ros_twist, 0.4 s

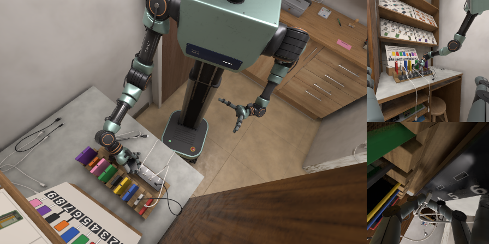R 574 -174 923, 24 66 -71, -88 -17 -45, 49, tips 0 -13 144, 12 103 129, -12 4 141. L 164 170 1046, 56 -80 20, -81 -58 -5, 126, tips 0 96 132, 12 -103 128, -12 -103 128. Base. Camera 687 -4 1848, -44 -3 -90, -31 94 12

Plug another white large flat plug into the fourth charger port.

right_twist: {linear: {x: 0.002, y: -0.001, z: 0.007}, angular: {x: 0.00, y: 0.00, z: 0.00}}
right_gripper: {position: 0.033}
right_thumb: {thumb_x: 0.000, thumb_y: 0.028, thumb_z: -0.014}
right_index: {index_x: 0.000, index_y: 0.000, index_z: 0.000}
right_middle: {middle_x: 0.000, middle_y: 0.000, middle_z: 0.000}
left_twist: {linear: {x: 0.001, y: 0.000, z: 0.000}, angular: {x: 0.00, y: 0.00, z: 0.00}}
left_gripper: {position: 0.126}
left_thumb: {thumb_x: 0.000, thumb_y: 0.000, thumb_z: 0.000}
left_index: {index_x: 0.000, index_y: 0.000, index_z: 0.000}
left_middle: {middle_x: 0.000, middle_y: 0.000, middle_z: 0.000}
cmd_vel: {linear: {x: 0.000, y: 0.000}, angular: {z: 0.000}}
